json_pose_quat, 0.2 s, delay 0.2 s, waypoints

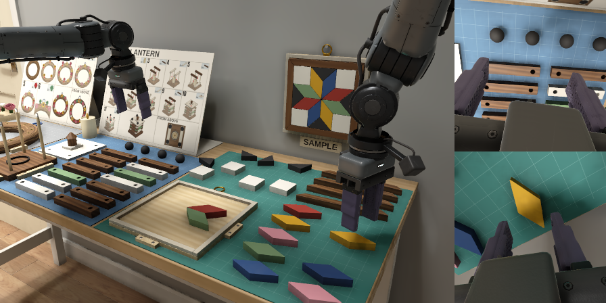R 192 -481 864, 0 0 -100, 93 -38 0, 48. L 326 186 940, 16 -2 -99, -11 -99 0, 94. Base. Camera -453 -603 1219, 80 49 -35, 52 -85 -1
{"right": {"position": [0.192, -0.481, 0.864], "rotation": [0.001, 0.829, 0.559, 0.000], "gripper": 0.048}, "left": {"position": [0.326, 0.186, 0.940], "rotation": [0.003, 0.995, -0.056, 0.080], "gripper": 0.094}, "base": [0.000, 0.000, 0.000]}

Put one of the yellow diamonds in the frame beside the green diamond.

{"right": {"position": [0.191, -0.481, 0.846], "rotation": [0.000, 0.830, 0.558, -0.003]}, "left": {"position": [0.326, 0.187, 0.940]}}
